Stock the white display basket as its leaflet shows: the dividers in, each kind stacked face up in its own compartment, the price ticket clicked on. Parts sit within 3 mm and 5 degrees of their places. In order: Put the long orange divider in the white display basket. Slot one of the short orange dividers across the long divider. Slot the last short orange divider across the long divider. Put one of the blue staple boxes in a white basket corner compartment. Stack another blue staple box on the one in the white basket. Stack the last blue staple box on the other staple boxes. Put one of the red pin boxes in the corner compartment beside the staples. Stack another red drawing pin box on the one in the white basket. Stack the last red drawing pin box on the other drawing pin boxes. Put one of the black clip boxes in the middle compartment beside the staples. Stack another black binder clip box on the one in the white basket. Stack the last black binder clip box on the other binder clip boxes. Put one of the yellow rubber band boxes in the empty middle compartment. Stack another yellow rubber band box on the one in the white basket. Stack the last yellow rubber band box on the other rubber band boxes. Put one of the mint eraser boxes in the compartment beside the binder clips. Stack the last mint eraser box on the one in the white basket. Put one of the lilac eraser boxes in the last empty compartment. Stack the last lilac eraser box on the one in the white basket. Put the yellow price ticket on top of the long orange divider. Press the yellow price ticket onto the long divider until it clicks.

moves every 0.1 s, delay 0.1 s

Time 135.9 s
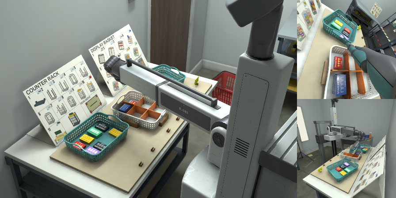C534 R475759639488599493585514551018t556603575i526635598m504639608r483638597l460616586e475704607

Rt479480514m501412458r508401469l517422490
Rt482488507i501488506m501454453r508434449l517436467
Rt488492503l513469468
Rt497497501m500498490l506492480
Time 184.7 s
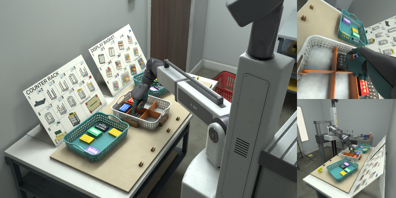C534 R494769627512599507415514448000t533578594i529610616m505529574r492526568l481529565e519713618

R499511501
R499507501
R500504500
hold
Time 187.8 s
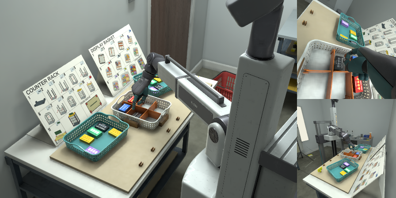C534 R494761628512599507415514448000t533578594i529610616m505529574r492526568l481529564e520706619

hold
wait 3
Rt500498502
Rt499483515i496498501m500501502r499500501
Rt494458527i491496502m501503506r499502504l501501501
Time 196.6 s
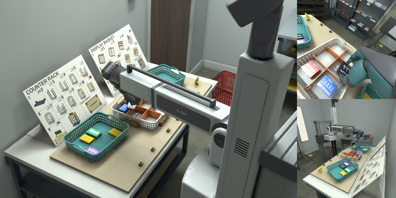C534 R484754619495595531594515470015t515523622i515572623m507533570r492528564l483531557e477703591

R507502504501508499500
R502501502
hold
hold
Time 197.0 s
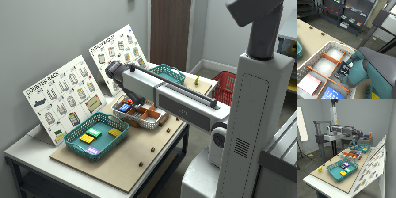C534 R489755621501594534589515457015t515523622i515572623m507533570r492528564l483531557e479704595

hold
R500504501
R500509501501500499500
R501516501
R500521500501501499500
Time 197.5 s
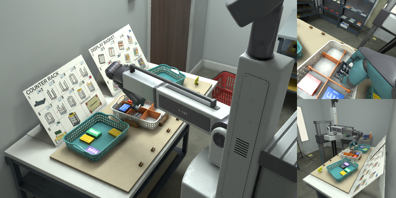C534 R489756621501594534589515457015t515523622i515572623m507533570r492528564l483531557e479706595

R500523500
R500521501
R500515501
R500509500
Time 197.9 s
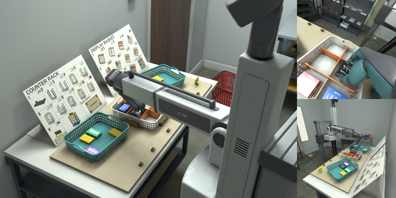C534 R489766621503593536589514456015t515523622i515572623m507533570r492528564l483531557e478714594

R500504500
hold
hold
R500501501t501513497i502488498l501500500
Rt500504499i500496500r500500499l501500500
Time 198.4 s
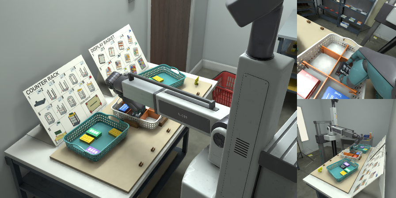C534 R489769621502593536589514456015t515523622i515572623m507533570r492528564l483531557e478716594

R500501500t500499500i500501500r500500501l500500501
R500501500r500500501l500500501
Rt500499500r499500500
R500501501t500499500i500501500r500500499
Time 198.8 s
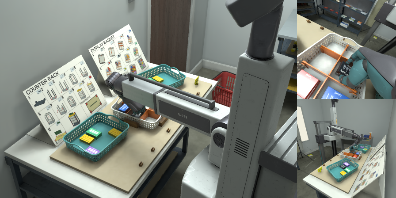C534 R489769621502593536589515456017t515521622i515574623m507533570r493528565l483531557e478716594

Rt500498500
R500501501
Rm500500502r500500501l500500501
Rm500500505r500500503l500500502
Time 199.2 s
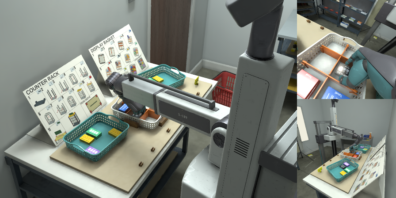C534 R489770621502593536589515456019t514519622i515575623m507533570r493528565l483531557e478717595

R500500500
R501499500r499500503l500500502
Rm500501502r499501502l500500503
R500499500
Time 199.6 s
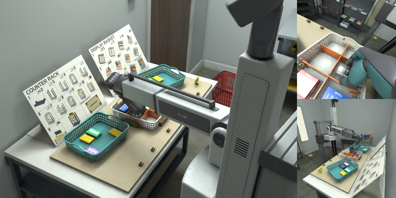C534 R489770621502593536589515456020t514519622i515575623m507533574r492528568l483531559e478717594

R500499500
hold
R500500501m500501503r500500502l500500502
hold
R500499501r500500502l500501502
R500494501m500501505r500501503l500501502
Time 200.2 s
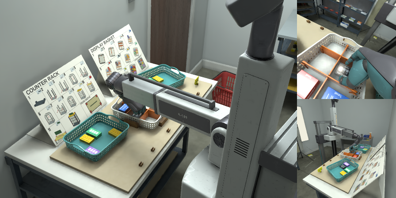C534 R489769621502593536589514456020t514519622i515575623m507534577r492529571l482531562e478716594

R499488501m500501506r500501503l500501502
R499480501r500502505l500501506
R497475502499500501500m499501503
R487480504493499503500m499501503l500501505
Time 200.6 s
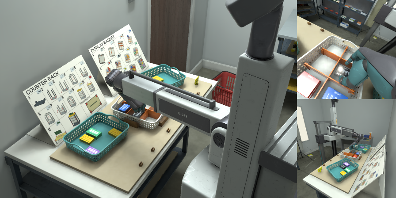C534 R489766621502593536589515456021t514519622i515575623m507535583r492530574l482532565e478712594

R475488507488499506500
R470496510485500507500m500501502
R471500510485500508500
R478502507489500507500
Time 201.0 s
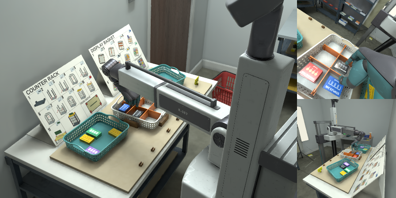C534 R480758623495598521588514455021t515519622i515575623m506536586r492532578l482532570e473705603

R487501504493500504500
R494500502
hold
hold
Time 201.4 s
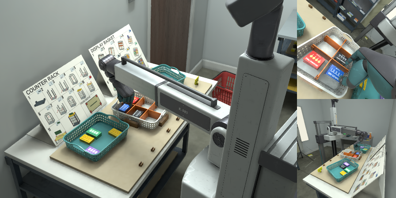C534 R473759625489599510587515453022t515519622i515575623m506536587r492532578l482532570e469704611

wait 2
Rt505502500i500503500m500501501
Rt529516499i500523497m499510517r499502507l500500502
Rt548537487i504544487m497547536r496523531l497505514
Rt547556470i508553476m497585527r492569538l487536532
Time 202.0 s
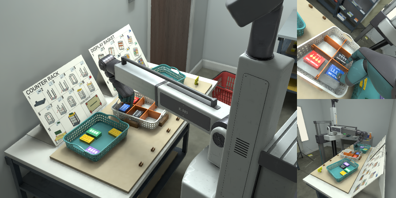C534 R473759625489599510587515453024t533527623i515589622m506542597r491533582l482532572e469704611

Rt521564458i508540475m498597495r492596513l480572520
Rt493554461i508520483m502568476r495584485l482578496
Rt483531478m502531478l487551481
Rt487511494i503500499m502507492
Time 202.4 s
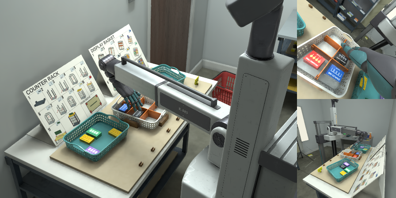C534 R473759625489599510587515453027t565598576i525637596m503644604r483632603l461608593e469704611

Rt496497507i502495505m501481514r500496504l498503496
Rt494488514i502484514m500428523r502455523l502482513
Rt486482517i502479516m501394491r506408507l511443517
Rt478481514i502484512m501409463r508401469l520420492
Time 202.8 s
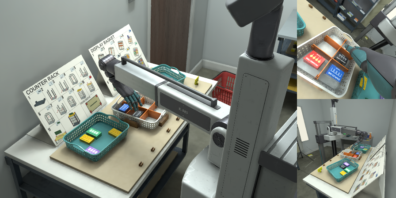C534 R473759625489599510587515453003t554596585i528627605m504601624r483612614l460607593e469704611

Rt482486508i501492505r508434449l518434471
Rt490492502i500493504l514467465
Rt497497499m500497491l506492484
Rt500498501m500498492r500499497l502499496
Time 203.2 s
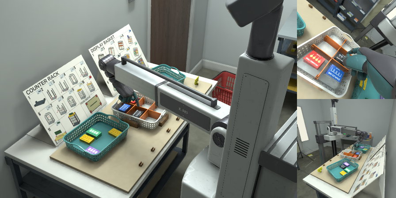C534 R473759625489599510587515453000t533579595i529613615m505531582r492526570l480530570e469704611

R500503501499500500500t500499501l501499497
R500508501498500499500t500499500m500499496
R499513501497500498500
R499516501497500497500l501500498
